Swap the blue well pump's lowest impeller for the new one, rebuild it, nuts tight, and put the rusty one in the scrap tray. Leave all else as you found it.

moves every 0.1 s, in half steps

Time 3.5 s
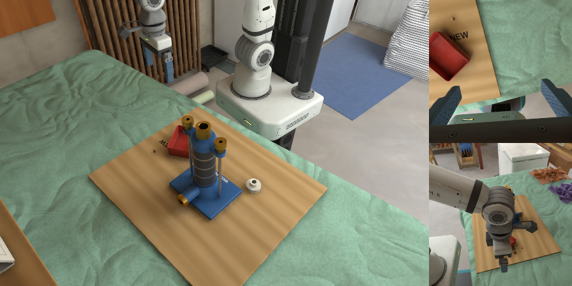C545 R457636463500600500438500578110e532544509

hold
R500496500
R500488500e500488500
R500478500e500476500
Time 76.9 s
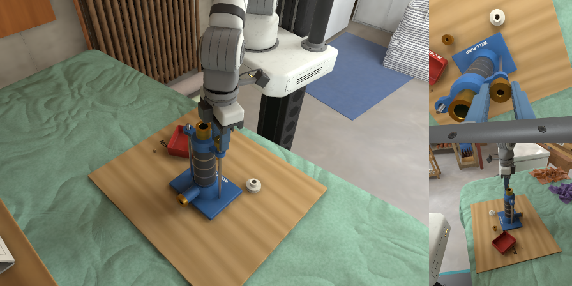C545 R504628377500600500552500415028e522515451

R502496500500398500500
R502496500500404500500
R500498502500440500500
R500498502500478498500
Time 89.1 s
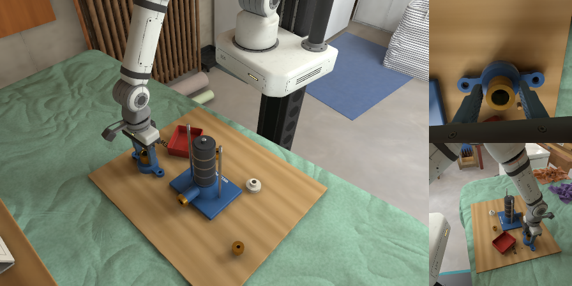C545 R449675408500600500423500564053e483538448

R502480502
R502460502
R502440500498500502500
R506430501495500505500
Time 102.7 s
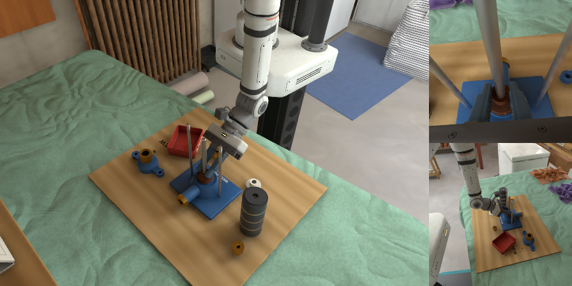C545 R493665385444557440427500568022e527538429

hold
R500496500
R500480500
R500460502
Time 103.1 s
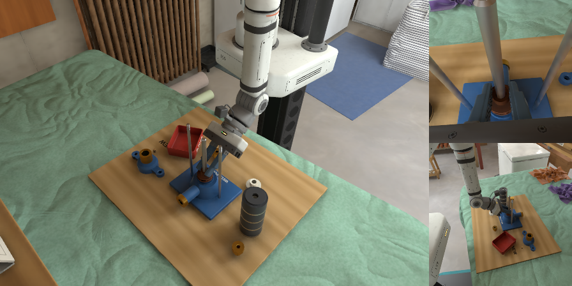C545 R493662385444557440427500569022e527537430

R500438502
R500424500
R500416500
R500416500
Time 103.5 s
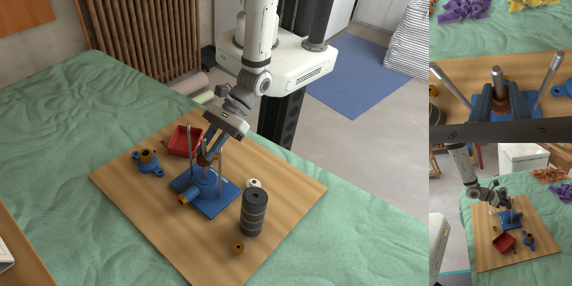C545 R493646385444557440427500568022e528523441

R500416500
R500416500
R500416500
R501420504500502500500
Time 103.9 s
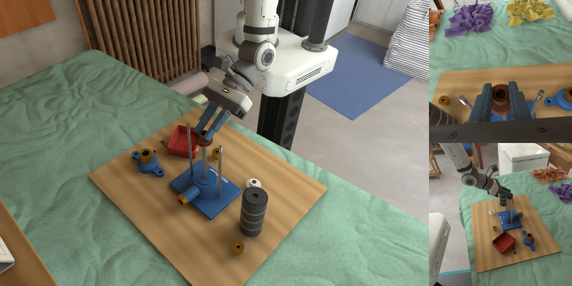C545 R493627385444557440427500569022e530510457

R500438516500508500500
R502458528500512500500
R502488544500516500500
R502514560500520500500
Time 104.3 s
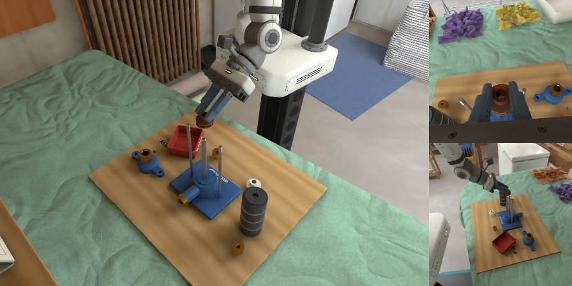C545 R493621393438557446434500575022e533504467

R500540573500526500500
R495556581500530500500
R483564583500530500500
R471566583500532500500
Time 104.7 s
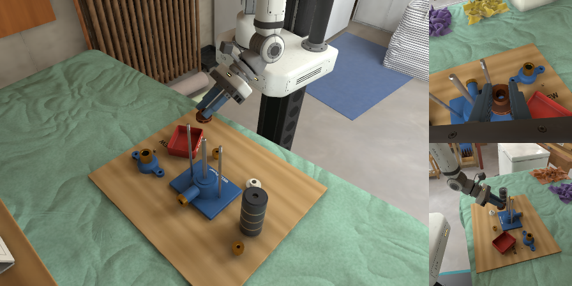C545 R491633410428557460452501588022e534508460

R456566575500532500500
R444566566502532500500
R439570559502532500500
R442574550500530500500
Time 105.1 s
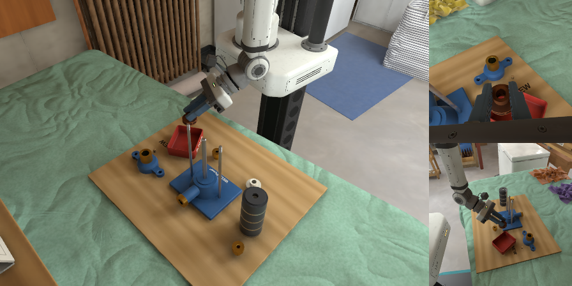C545 R479648424421558479475500597022e528519445

R455578538500524500500
R469578526500518500500
R486566514500510500500
R497548504
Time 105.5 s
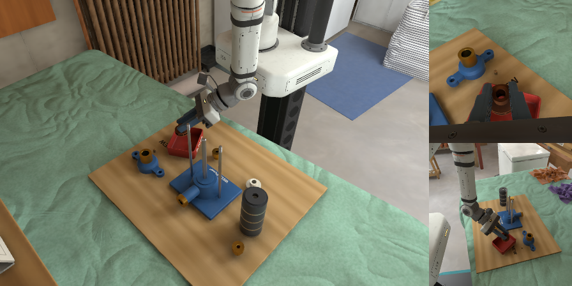C545 R473664429419557488486500599022e520535432

R500524502
R500506500
hold
hold
R502514502
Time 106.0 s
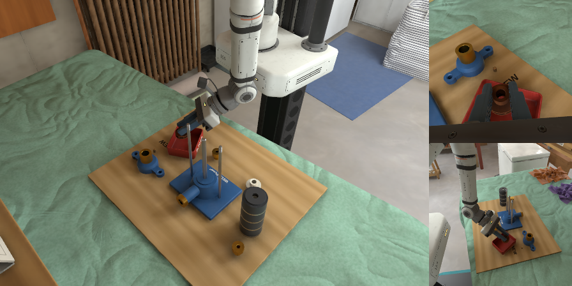C545 R473666429419558488485500599022e519539430

R502532502
R500542500
R500544500
R500538500
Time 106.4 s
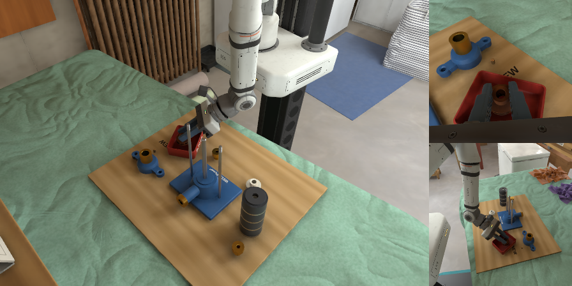C545 R473674430419557488485500599022e518547425

R500530500
R500516500
hold
hold
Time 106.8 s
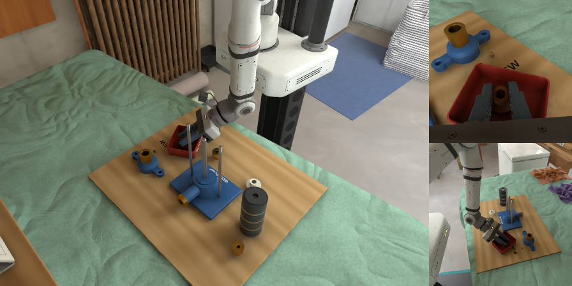C545 R473678430419557488485500599022e518552422

R500502502500500500516
R500500502
hold
R500496502
R500478500
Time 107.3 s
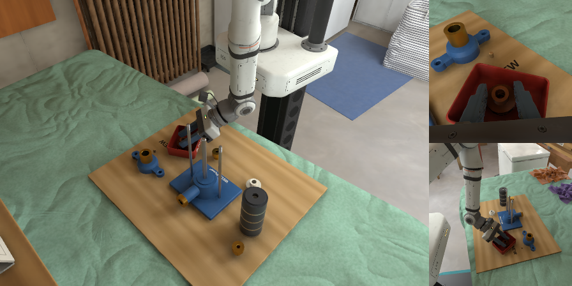C545 R473678430419557488485500599038e518551423

R500456500
R502432498498500500500
R501414496494498501500
R502406486488492504500
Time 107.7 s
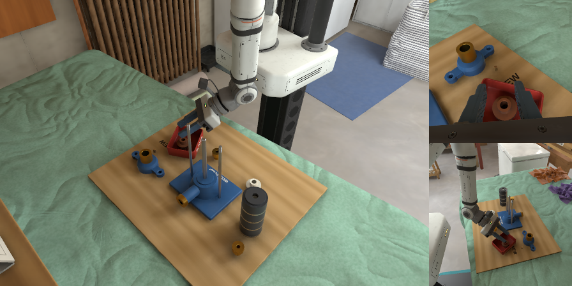C545 R473664429419557486485502599038e520537431

R505408477484488504500
R508416469485486506500
R509426464485486506500
R509436460487488506500
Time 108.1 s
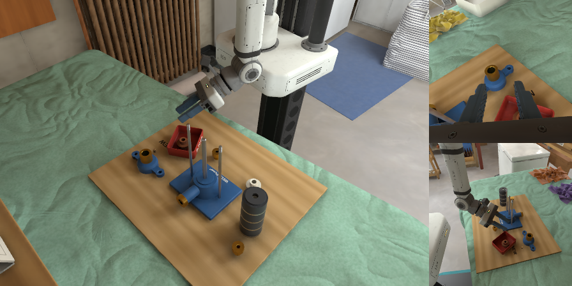C545 R475645423419552472475513596038e523522443

R509442458487488506500
R510448458486488504500
R510452458486488504500
R510454458487488506500
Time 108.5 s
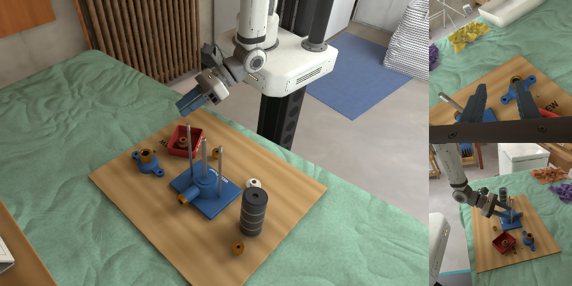C545 R477634414420546460466521592038e526514451

R512456456487488506500
R512458454486490504500
R512458454486488504500
R516460451489488506500
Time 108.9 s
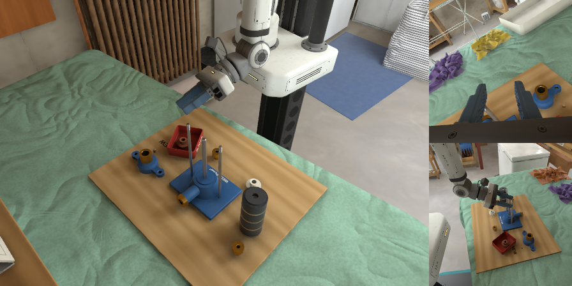C545 R480624404423538449457528586038e528511456

R523462446489486506500
R537468443489482506500
R549478441493480505500
R550496455499480504500
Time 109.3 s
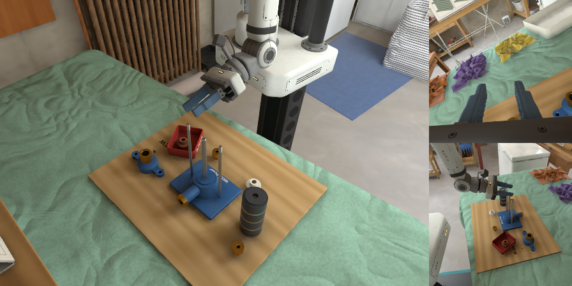C545 R487617392428531437446533578038e532510457

R547512473503482504500
R537518489504486503500
R531520494506488501500
R528522498506490501500
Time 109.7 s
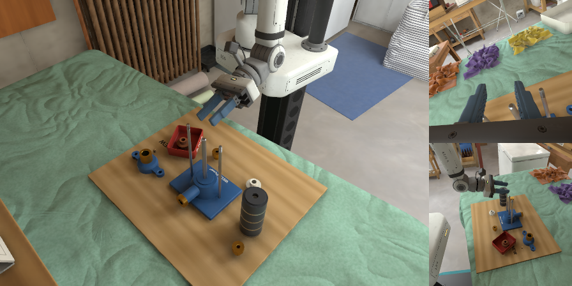C545 R496621388435532431437529572038e535512454

R526522500506492501500
R525522503506492501500
R523524505506492501500
R521524505506492501500
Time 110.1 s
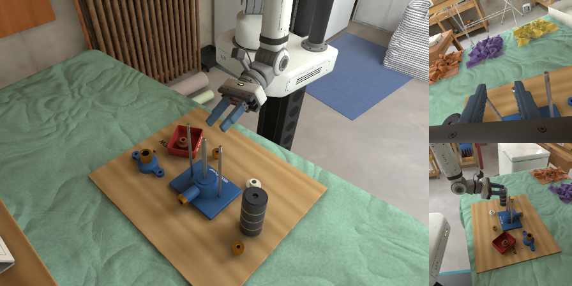C545 R501626388439534428432525569038e537514450

R521522503506492501500
R519522506506492501500
R519524506506492501500
R519524506506492501500
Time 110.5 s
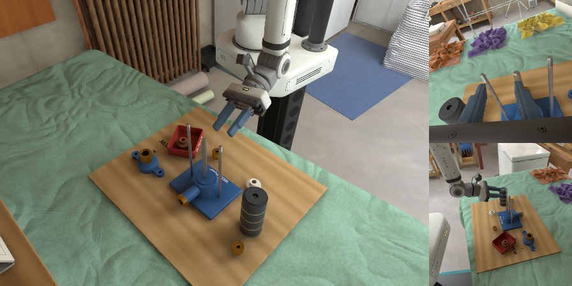C545 R506631389443537427428521566038e539517447

R521524507508492501500
R519524509508492501500
R519524507506492501500
R519524507506492501500
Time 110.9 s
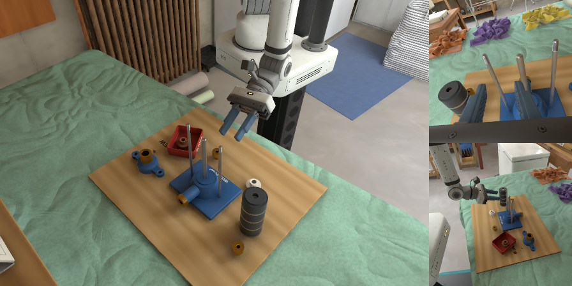C545 R510636391447541425424517563038e540519444

R521526507508492501500
R521528509508492503500
R521528509506492503500
R521530509508490501500
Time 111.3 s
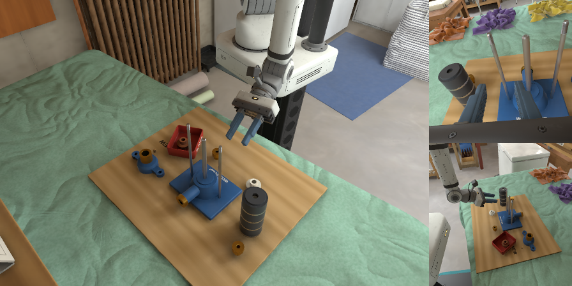C545 R515642393451544425420512559038e543523441

R523530509508490501500
R524532511508490501500
R524532511508490501500
R515522506
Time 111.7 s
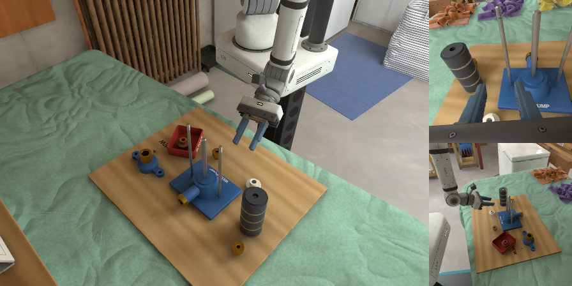C545 R520649395457548424416508553038e546527437

R504508501502498500500
R500500500
hold
R502502502500498500500
